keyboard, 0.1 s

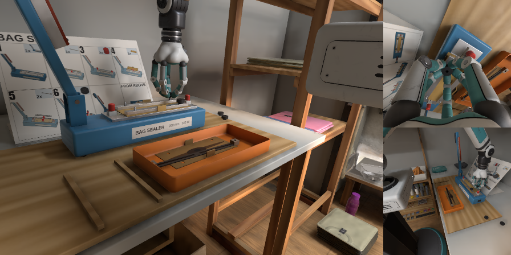R -59 146 725, 0 100 0, 28 0 -96, 19, tips 0 -18 145, 16 -6 145, 10 14 145, -10 14 145, -16 -6 145. Base. Camera 264, 2 33 94, 100 -6 0

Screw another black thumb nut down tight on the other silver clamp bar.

> f1 q4 x15
